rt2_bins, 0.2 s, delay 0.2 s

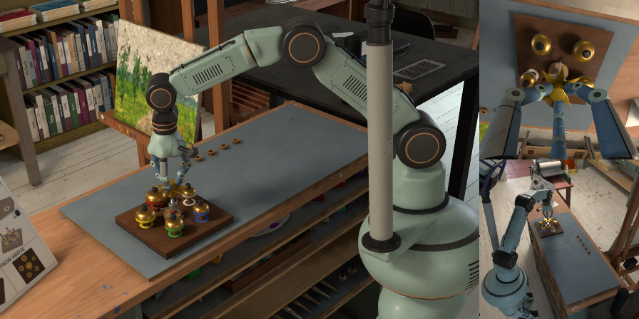R 406 448 1042, 2 0 -100, 35 94 1, 20, tips 0 -20 146, 14 8 146, -16 8 146. Base. Camera -750 1224 1877, 65 -58 -49, -67 -74 -3

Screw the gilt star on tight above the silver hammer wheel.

0 127 128 124 128 128 129 245 128 128 128 128 128 128 128 128 128 128 128 128
